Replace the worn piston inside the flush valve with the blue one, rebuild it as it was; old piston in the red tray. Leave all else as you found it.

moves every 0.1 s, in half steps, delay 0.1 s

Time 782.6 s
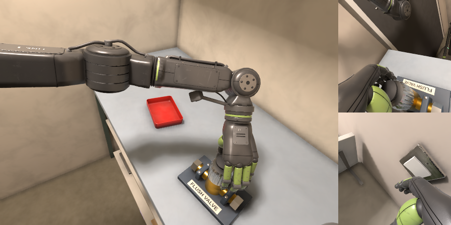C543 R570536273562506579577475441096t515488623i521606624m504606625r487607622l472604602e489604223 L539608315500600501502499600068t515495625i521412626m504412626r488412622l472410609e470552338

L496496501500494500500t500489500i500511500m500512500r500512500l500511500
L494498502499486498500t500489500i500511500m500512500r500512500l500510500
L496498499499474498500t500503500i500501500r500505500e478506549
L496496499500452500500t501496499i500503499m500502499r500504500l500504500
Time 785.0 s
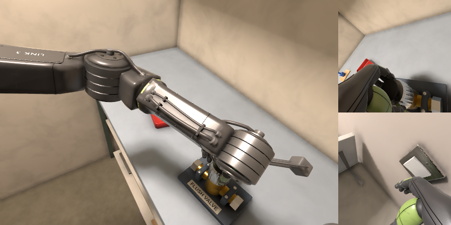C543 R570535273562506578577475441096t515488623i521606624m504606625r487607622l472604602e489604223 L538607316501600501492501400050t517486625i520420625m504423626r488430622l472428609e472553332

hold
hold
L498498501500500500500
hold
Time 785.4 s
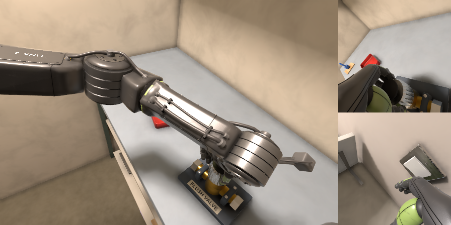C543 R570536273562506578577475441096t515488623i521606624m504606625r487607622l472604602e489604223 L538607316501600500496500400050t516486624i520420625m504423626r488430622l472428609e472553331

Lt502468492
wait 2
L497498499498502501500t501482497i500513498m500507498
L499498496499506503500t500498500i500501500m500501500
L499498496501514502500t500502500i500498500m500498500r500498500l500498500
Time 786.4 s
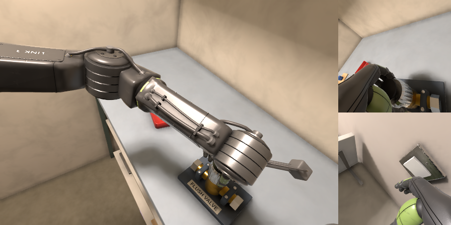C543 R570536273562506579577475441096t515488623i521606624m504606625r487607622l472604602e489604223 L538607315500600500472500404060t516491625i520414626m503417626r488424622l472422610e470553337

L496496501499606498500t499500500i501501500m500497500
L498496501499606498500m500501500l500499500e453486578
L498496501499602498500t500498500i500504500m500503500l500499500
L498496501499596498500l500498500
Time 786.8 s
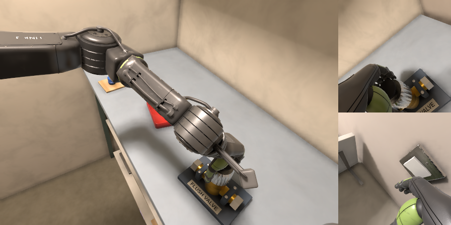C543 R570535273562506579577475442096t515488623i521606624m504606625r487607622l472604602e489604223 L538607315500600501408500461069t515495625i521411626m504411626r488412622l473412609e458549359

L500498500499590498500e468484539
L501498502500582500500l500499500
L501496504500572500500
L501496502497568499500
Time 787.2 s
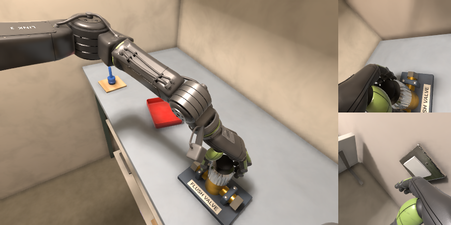C543 R570536273562506578577475441096t515488623i521606624m504606625r487607622l472604602e489604223 L538607315499600501402499520067t515494625i521412626m504412625r488412622l473411609e454547365

L501496502497568499500
L499498503499568498500
L498498501501570497500
L497500499502574499500e533516458
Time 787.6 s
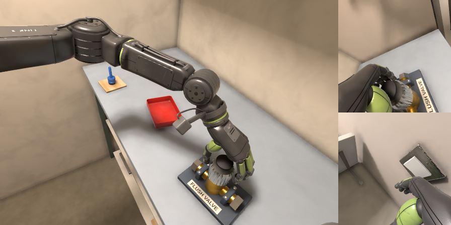C543 R570536273562506578577475441096t515488623i521606624m504606625r487607622l472604602e489604223 L538607316500600500424500565067t515494625i521412626m504412625r488412622l473410609e454550364

L497500499502584499500
L499498498499586498500
L497500497499574498500
L496500499500558500500
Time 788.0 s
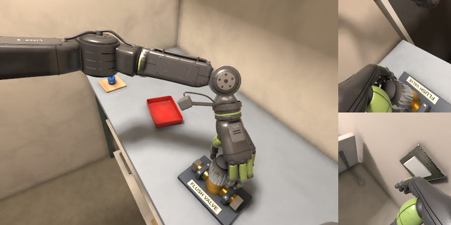C543 R570536273562507578577475441096t515488623i521606624m504606625r487607622l472604602e489604223 L539607316500600500475500597067t515494625i521412626m504412625r488412622l473410609e462553352

L496498501502536499500
hold
L495498504502502499500
hold
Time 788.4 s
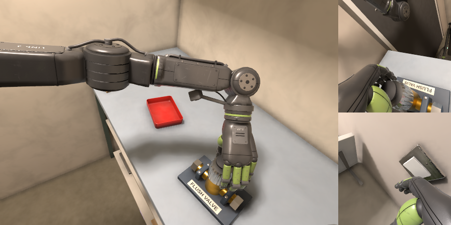C543 R570536273562506578577475441096t515488623i521606624m504606625r487607622l472604602e489604223 L539607315500600500503500600067t515494625i521412626m504412625r488412622l473410609e469552339

hold
hold
hold
L496496499
L494496500
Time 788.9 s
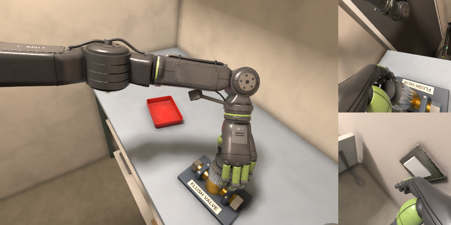C543 R570536273562506579577475441096t515488623i521606624m504606625r487607622l472604602e489604223 L539607316500600501503499600067t515494625i521412626m504412625r488412622l473410609e469552339

hold
L494498500
hold
hold
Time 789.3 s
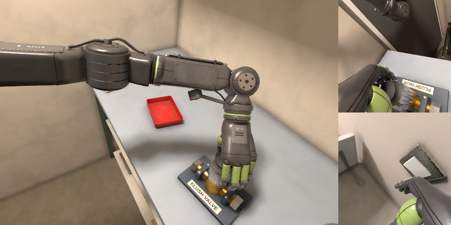C543 R570536273562506579577475441096t515488623i521606624m504606625r487607622l472604602e489604223 L538607315500600501503499600067t515494625i521412626m504412625r488412622l473410609e469552340

L496496499500498500500t500490500i500510500m500511500r500510500l500511500
L496496499500494500500t500489500i500511500m500512500r500512500l500512500
L496498501500486500500t500489500i500511500m500512500r500512500l500511500
L496498501500474500500t500499500i500499500m500499500r500504500l499502500e479504540
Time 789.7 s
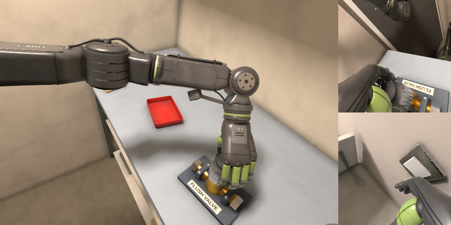C543 R570536273562506579577475441096t515488623i521606624m504606625r487607622l472604602e489604223 L538607315500600501500499600054t515489625i521420626m504421626r488421622l473421609e468552343

L496496501499452498500t501486498i500504499m500501499
L496496501499432498500t502473495i499511498m500504498
L496496501498424501500t503468493i499516497m500508498l500499500e451490572
L497494499498424501500t503471494m500510498
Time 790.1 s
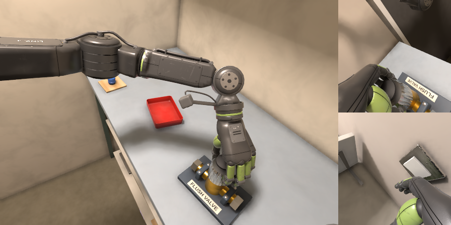C543 R570536273562506579577475442096t515488623i521606624m504606625r487607622l472604602e489604223 L538607316500600501467499594052t515486624i521420625m504419625r488424622l472422609e460553355

L499494496500424500500t503469492i499521496m501514497r500504500l500504500e475460539
L499494496500428500500
L497494497497434499500
L497494497498434501500e497484505
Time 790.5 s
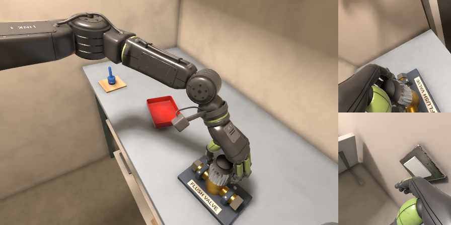C543 R570535273562506579577475441096t515488623i521606624m504606625r487607622l472604602e489604223 L538607316500600501422499563051t515485624i521420625m504420625r488426622l472424609e454545364

L497496497498430501500e498512501
L497496497498426501500
L495496497499420503500
L495496497501410502500
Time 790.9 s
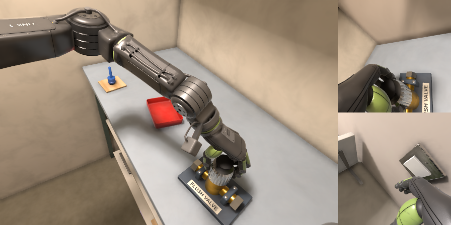C543 R570536273562507578577475441096t515488623i521606624m504606625r487607622l472604602e489604223 L538607316500600500400500508050t515485624i521419625m504419625r488427622l472425609e455545364

L496496499501404502500
L496496499501402502500
L494496500501402502500e547512429
L494498500501402502500
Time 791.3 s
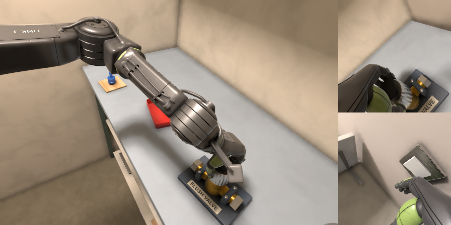C543 R570536273562506578577475441096t515488623i521606624m504606625r487607622l472604602e489604223 L538607315501600500419501441051t515485624i521419625m504419625r488427622l472425609e463547352

L494498500499400504500
L492498500499402504500e540512408
L489498499499412504500
L489498499501436502500
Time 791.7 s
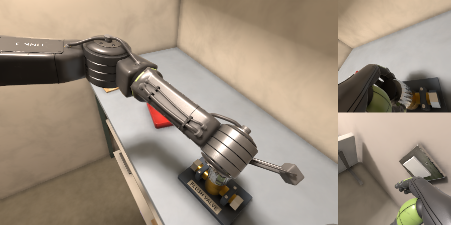C543 R570536273562506578577475441096t515488623i521606624m504606625r487607622l472604602e489604223 L539607316501600500470500405051t516485624i521419625m504420625r488427622l472425609e470550338

L489498499499462503500
L489498499499482503500
hold
hold
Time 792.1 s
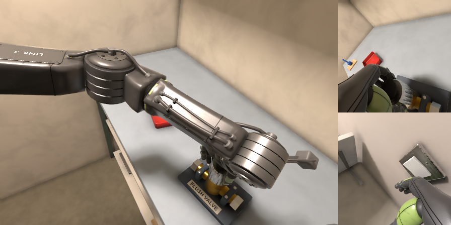C543 R570536273562506578577475441096t515488623i521606624m504606625r487607622l472604602e489604223 L539607316501600501503501400051t518485624i521419625m504420625r488427622l472425609e473551329

Lt499469492
L496496501500500500500
hold
hold
hold
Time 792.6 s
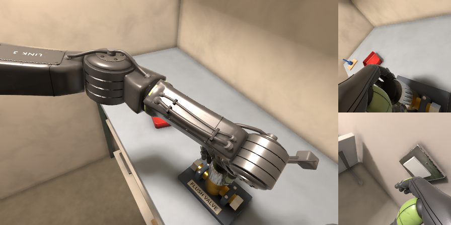C543 R570536273562506579577475441096t515488623i521606624m504606625r487607622l472604602e489604223 L539607316502600501503501400051t517485624i521420625m504420625r488427622l472425609e473551329

L496498501500500500500t498468492
hold
hold
hold
L492498500499502503500t500476495i500516498m500510498
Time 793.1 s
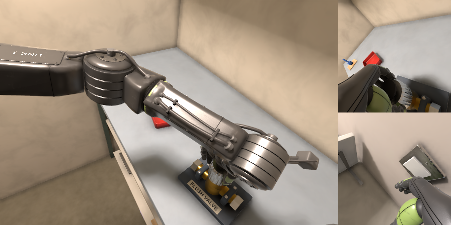C543 R570536273562506579577475441096t515488623i521606624m504606625r487607622l472604602e489604223 L539607316502600501503501400051t516485624i521420625m504420625r488427622l472425609e473551328

L489498499497504503500t500492499i500505499m500504499
L489498499497512503500t500501500i500499500m500499500r500499500l500499500
L491498499499526503500t499503500i499497500m500497500r500496500l500496500
L494498500500560500500t498505500i499495500m500495500r500494500l500494500
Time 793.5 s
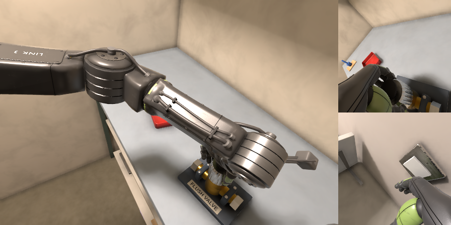C543 R570536273562506579577475441096t515488623i521606624m504606625r487607622l472604602e489604223 L538607316501600500499500400053t518487624i522418625m504419625r488427622l472425609e472551330

L496498499500592500500t498511500i499491500m500490500r500487500l501488500e470488585
L498498501500604500500t499507500i500491500m500493500r500488500
L498498501499606498500i500497500m500498500e457480589
L500496500497608499500t500499500i500503500l500498500
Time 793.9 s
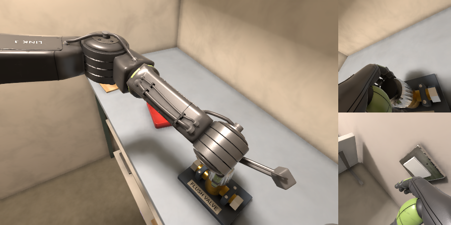C543 R570535273562506579577475442096t515488623i521606624m504606625r487607622l472604602e489604223 L538607315500600501434501425072t515496624i521408625m504410625r488414622l473412610e464547351

L497496499498606501500l500498499
L498496501499598498500e459492555
L500496500499590498500e468484539
L500496500497582499500
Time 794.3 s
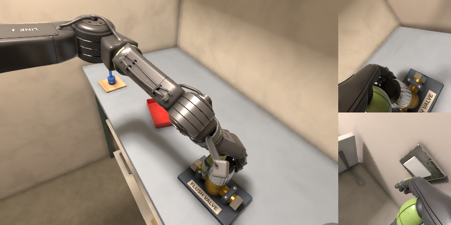C543 R570536273562506579577475442096t515488623i521606624m504606625r487607622l472604602e489604223 L538607315499600501401500484068t515495624i521412625m504412625r488412622l473413610e457546361

L500498500497574499500e488494514
L501498502499568498500l499496499
L503496501499564498500
L501496502500566500500
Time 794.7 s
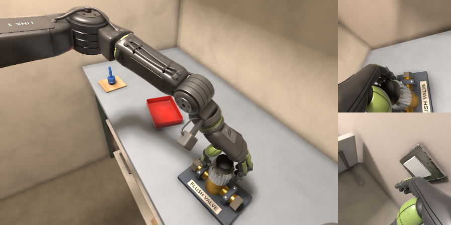C543 R570536273562506578577475441096t515488623i521606624m504606625r487607622l472604602e489604223 L538607315500600501411499546068t515494624i521412625m504412625r488412622l473412610e453545365

L498498501500568500500
L498498501499570498500e525528467
L498500501499578498500
L499498498499586498500
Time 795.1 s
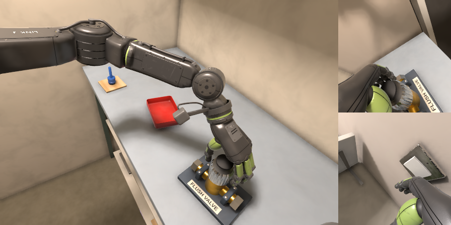C543 R570535273562506578577475441096t515488623i521606624m504606625r487607622l472604602e489604223 L538607316500600501446499584068t515495624i521412625m504412625r488412622l473410609e458551358

L497500497500580500500
L497498499502564499500
L496498499501548497500
L496498499501524497500
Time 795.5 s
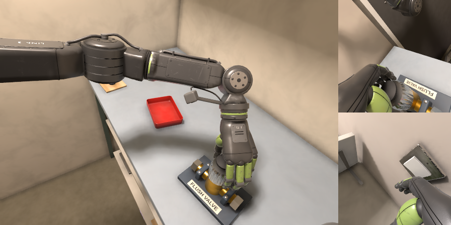C543 R570536273562506578577475441096t515488623i521606624m504606625r487607622l472604602e489604223 L539607315500600500497500600068t515494624i521412625m504412625r488412622l473410609e469551341

L494498502502508499500
L495498504
hold
hold
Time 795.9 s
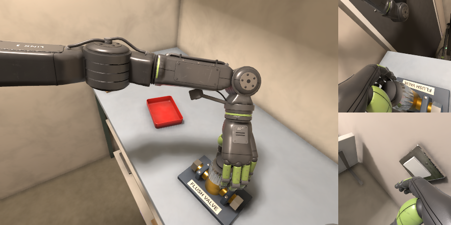C543 R570536273562506579577475441096t515488623i521606624m504606625r487607622l472604602e489604223 L539607315500600500505500600068t515494624i521412625m504412625r488412622l473410609e470551338

L496498501500498500500t500492500i500509500m500508500r500508500l500508500
L496498501500494500500t500488500i500512500m500512500r500512500l500511500
L496496499500484500500t500489500i500512500m500512500r500512500l500511500
L496496499500474500500t500499500i501500500m500499500r500504500l500503500
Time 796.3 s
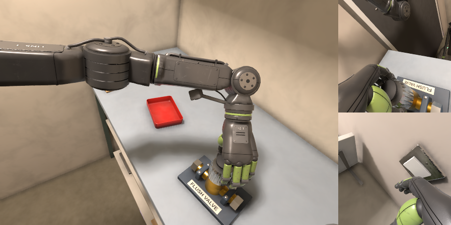C543 R570536273562506579577475441096t515488623i521606624m504606625r487607622l472604602e489604223 L539607315500600501501499600054t515489625i521420625m504420625r488421622l473419609e469551339

L496496501500454500500t502486498i500505499m500499499e461500571
L496496501500434500500t503473495i500511498m500503498
L494496500497426499500t504467493i499516498m500507499
L494494495497424499500t504470494i499517498m500507499e458476561
